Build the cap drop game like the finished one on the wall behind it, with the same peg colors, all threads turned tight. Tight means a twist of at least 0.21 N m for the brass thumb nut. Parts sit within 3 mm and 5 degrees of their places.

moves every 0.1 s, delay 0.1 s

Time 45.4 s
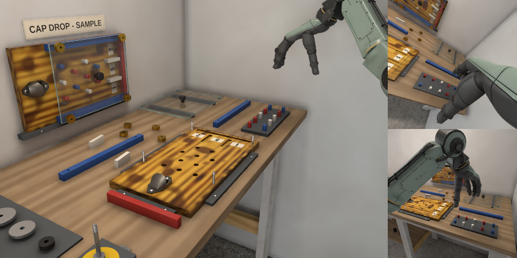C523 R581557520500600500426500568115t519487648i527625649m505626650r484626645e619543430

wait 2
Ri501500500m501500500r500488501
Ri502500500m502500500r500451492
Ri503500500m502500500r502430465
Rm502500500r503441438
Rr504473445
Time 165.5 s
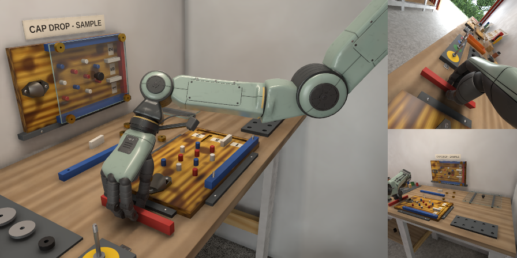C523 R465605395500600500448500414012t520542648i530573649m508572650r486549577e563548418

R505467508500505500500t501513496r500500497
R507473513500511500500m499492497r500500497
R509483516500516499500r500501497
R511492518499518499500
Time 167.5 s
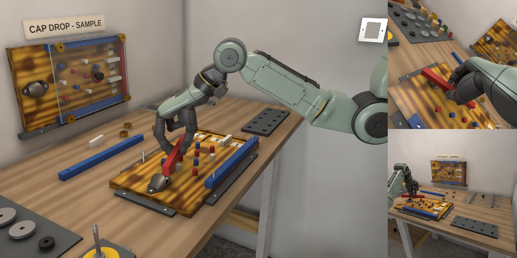C523 R487589434500600499402500519011t520542648i530572649m508572650r486551567e596563418

R512500520500518500500
R512500520500518500500
R512500520501518499500
R511500520501519499500
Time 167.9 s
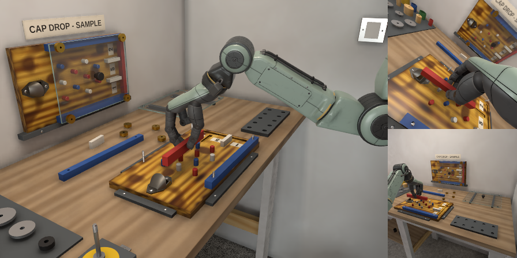C523 R492589443500600499411501546011t520542648i530572649m508572650r486551567e599564418

R511500520500519500500
R511500521500518500500
R512500521501518499500
R511500520501518499500
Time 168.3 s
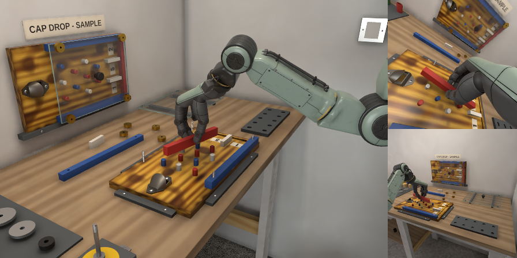C523 R497589452500600499428501569011t520542648i530572649m508572650r486551567e600564418

R511500520500518500500
R511500520500518500500
R511500521501519499500
R511499521501519499500
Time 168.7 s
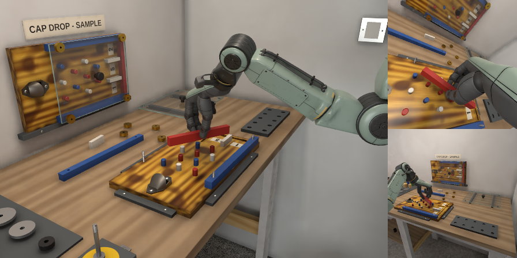C523 R502589461500600499450501586011t520542648i530572649m508572650r486551567e599564419

R511499520500518500500
R512500520500518500500
R512500520500518499500
R511500520500518499500
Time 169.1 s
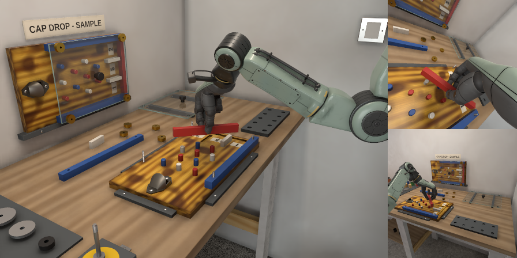C523 R507589470500600499476501597011t520542648i530572649m508572650r486551567e596563421

R511500521500519499500t500513496i500495499m499492496
R511500521501519500500
R511499520501518500500
R512499520500518499500
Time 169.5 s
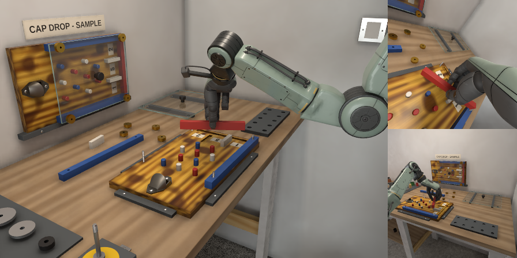C523 R512589480499600499505501600011t520542648i531573650m507571649r486551567e591561424

R511500520500518499500
R511501521500518500500
R511502520500518500500
R511505518500516499500
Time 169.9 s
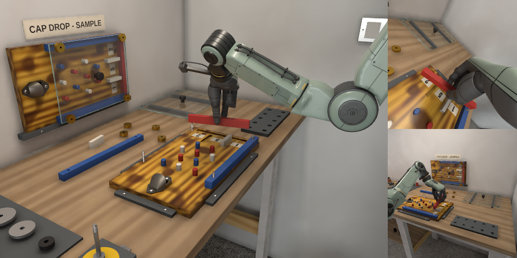C523 R517589489499600499532502595011t520542648i531573650m507571649r486551567e587559428

R509507516501513499500
R505505509501507500500
hold
R500499500500500500500
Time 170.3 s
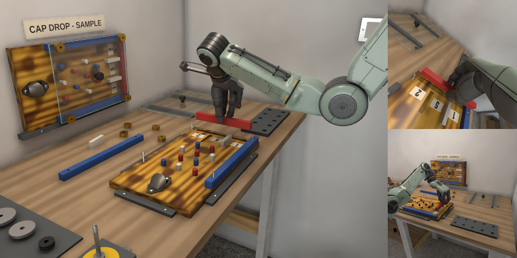C523 R520592495500600499550501587011t520542648i531573650m507571649r486551567e584558431

hold
R500501500
R500509501
R501516501
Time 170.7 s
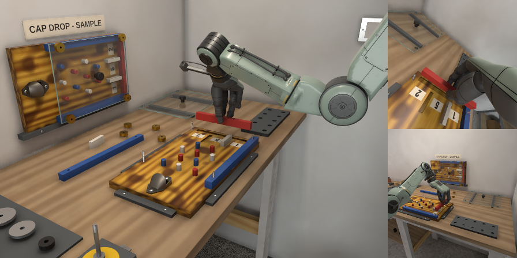C523 R520592495500600499550501587011t520542648i531573650m507571649r486551567e584558431

R501512500
hold
R500500500
hold
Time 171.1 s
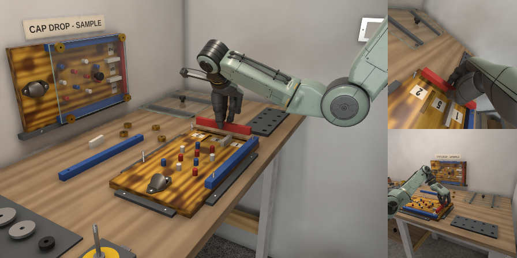C523 R521597495500600499550501587011t520542648i531573650m507571649r486551567e585558431

hold
R501501500502499500500
R502503500504497500500
R501506499
R500509499
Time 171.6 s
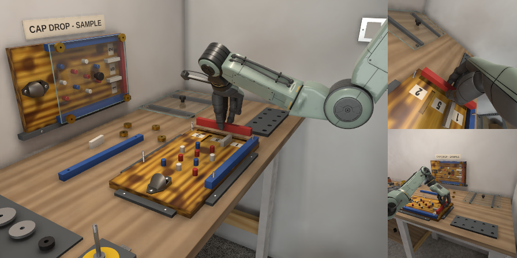C523 R521598496500600502547498588011t520542648i531573650m507571649r486551567e587559430

R500511500
R500512500
R500509500
R501505500
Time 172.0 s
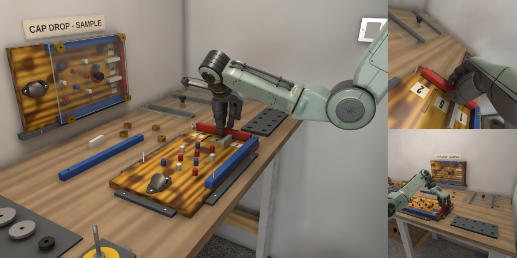C523 R521602496500600502547498588011t520542648i531573650m507571649r486551567e588559429

R500502500
R499501500
hold
hold
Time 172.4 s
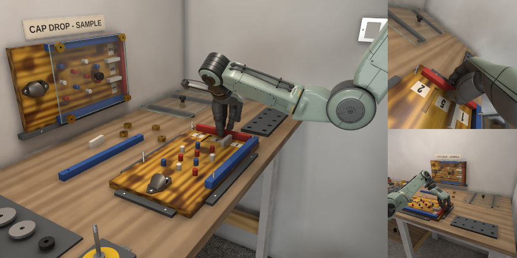C523 R521604496500600502547498588011t520542648i531573650m507571649r486551567e588559429

R500500500
hold
Rt499510497i499496499m500494498
R500501500t500503499i500499499m500498499
R501502500t500499500i500501500m500501500
hold
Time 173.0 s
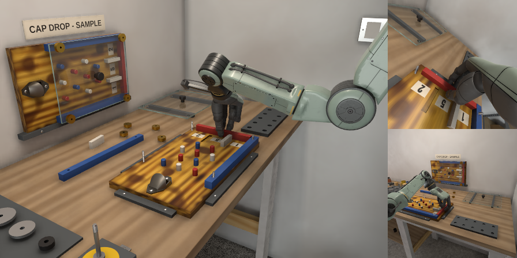C523 R521604496500600502547498588012t520541648i531573650m507572650r486551567e588559429

Ri500501500m500501500
Rt500499500i500501500m500501500
Rt500497500i500503500m500503500
Rt500492500i500506500m500506500r500499503
R500499500t500496500i500501500m500501500r500498506
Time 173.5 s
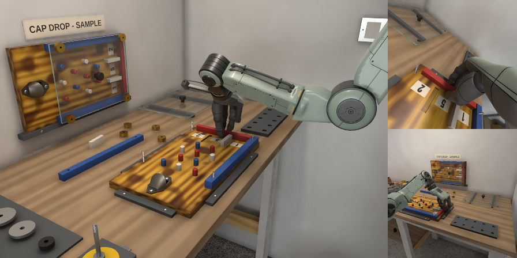C523 R521604496499600502547498588018t520538648i531576650m507575650r486551567e588559429

R500490500t500494500i500502500m500503500r500499506
R499478500t500496500i500503500m500504500r500499506
R498466499m501504500r500499506
R496457498t500499500
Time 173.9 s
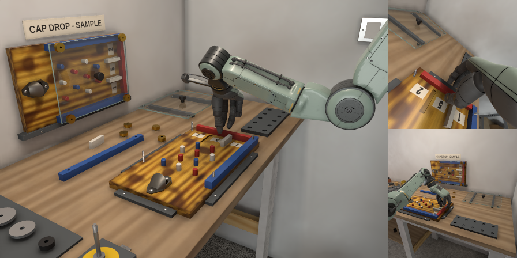C523 R521598496499600503547498588029t520532648i531580650m507580650r486549575e587559429

R492454495501495501500r500499503
R489455493502490501500m500501500
R484459490502486501500r500500501
R478463487501483500500
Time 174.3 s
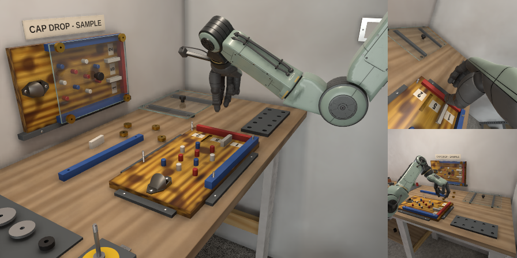C523 R517578493497600504538497592031t519531648i531581650m508581650r486548579e583558430

R470471483499482499500
R464479481498482498500
R461487479498481498500
R461494478498481499500
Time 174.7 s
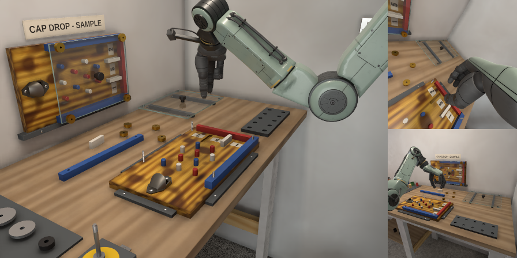C523 R503566485498600503511497599031t519531648i531581650m508582650r486548579e576554429

R462498478499482500500
R462499478500482500500
R463501479500482500500
R466501480499483501500
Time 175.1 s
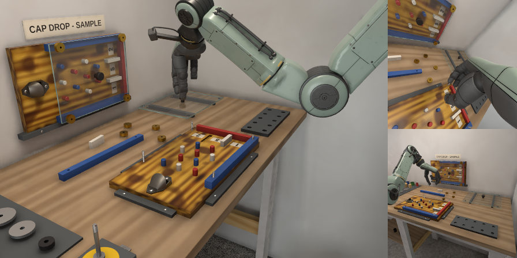C523 R486565475500600502483498599031t519531648i531581650m508582650r486548579e569551427

R472501484499487501500
R479500488499491501500
R489501493500495501500
R496500497500498501500
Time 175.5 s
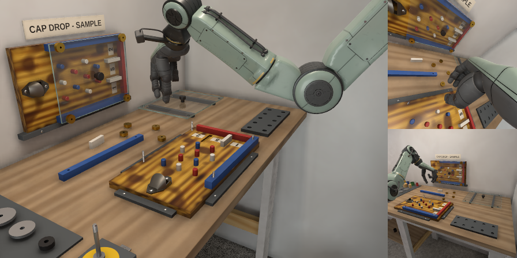C523 R475565469500600501466499594031t519531648i531581650m508582650r486548579e564548426

hold
hold
hold
B508500500
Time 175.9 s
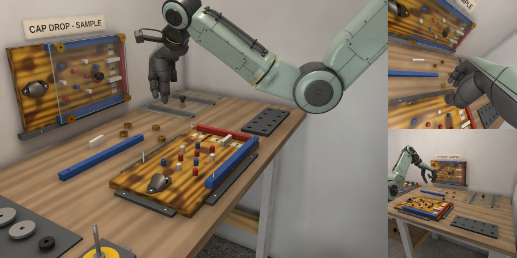C523 R475565468499600501465499594031t519531648i531581650m508582650r486548579e564548425

B521500500
B534500500
B540500500
B538500500
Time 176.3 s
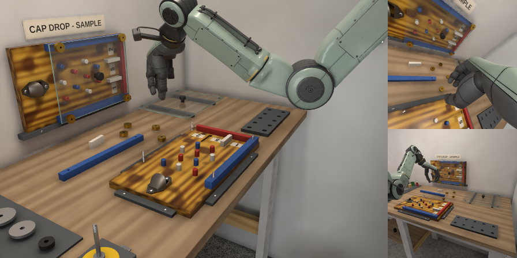C523 R471565478499600501465499594031t519531648i531581650m508582650r486548579e562548433

B528500500
B513500500
hold
hold
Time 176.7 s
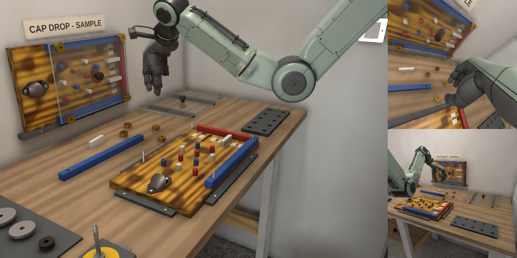C523 R468566488499600500465500594031t519531648i531581650m508582650r486548579e558548445

hold
hold
hold
hold
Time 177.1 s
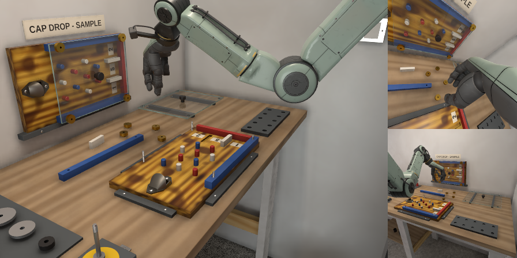C523 R468565487499600500465499594031t519531648i531581650m508582650r486548579e558548444

hold
hold
R500500501
R500501501
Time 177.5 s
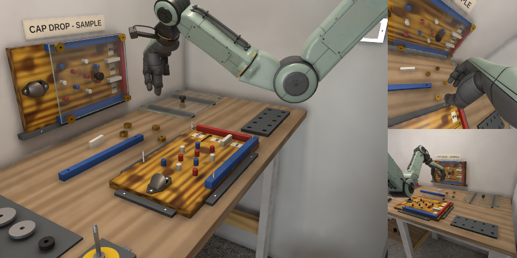C523 R468565487499600501465499594031t519531648i531581650m508582650r486548579e558548444

R500504500e500504500
R500510499e500511500
R500517499e500518500
R500524500e501522500
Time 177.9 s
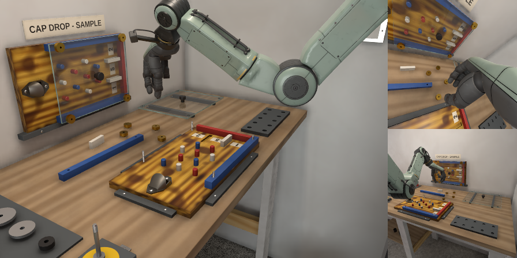C523 R468569487499600501465499594031t519531648i531581650m508582650r486548579e558550444

R500527501e502523500
R500524501e501522500
R500521500e500521500
R500520500e500521500
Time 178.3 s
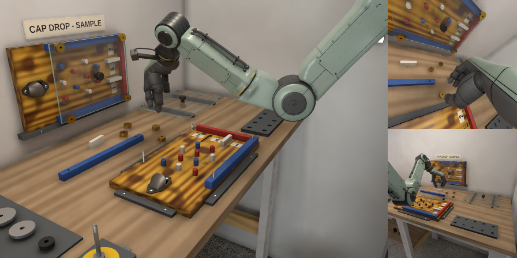C523 R468580487499600500465499594031t519531648i531581650m508582650r486548579e558560444

R500520500e500521500
R500520500e500521500
R501516500e498520500
R501508500e498513500
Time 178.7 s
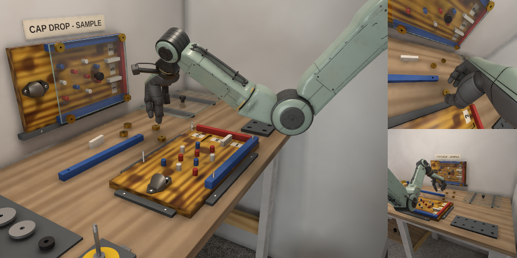C523 R468589487499600501465499594031t519531648i531581650m508582650r486548579e558569444

hold
hold
hold
R500501500
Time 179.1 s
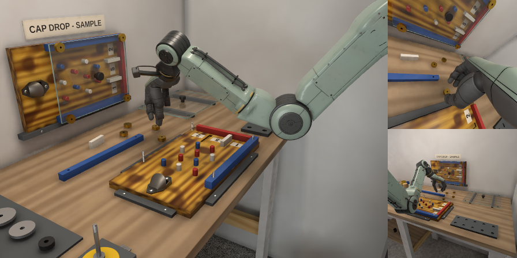C523 R468590487499600501465499594031t519531648i531581650m508582650r486548579e558572444

hold
R498496499
R495489497500499500500
R488489492500494500500
R478495487500489500500
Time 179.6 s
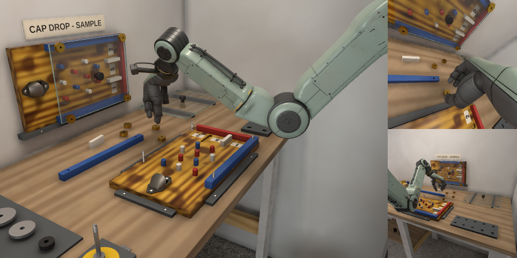C523 R466587486499600501464499593031t519531648i531581650m508582650r486548579e556571444

R470500483500485500500
R466500482500483500500
R465500481500482500500
R465499480499482500500
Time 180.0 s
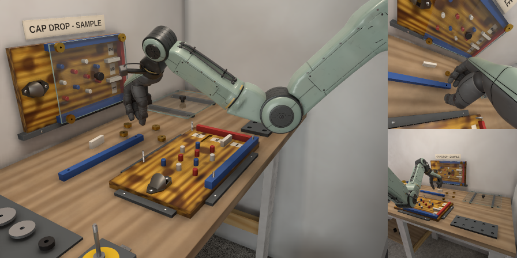C523 R453586479500600501443500582031t519531648i531581650m508582650r486548579e551568443

R465502480499482501500
R466505480500483501500
R469511482500484501500
R474518485500486501500
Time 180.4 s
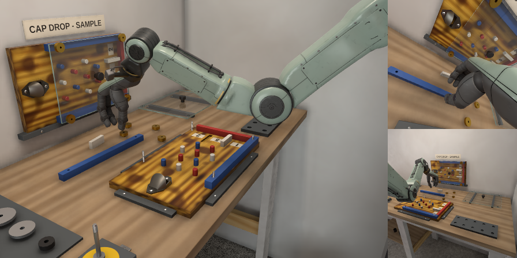C523 R438588470501600500424500565031t519531648i531581650m508582650r486548579e544562443

R483523490500490501500
R491524495
R497519498
hold
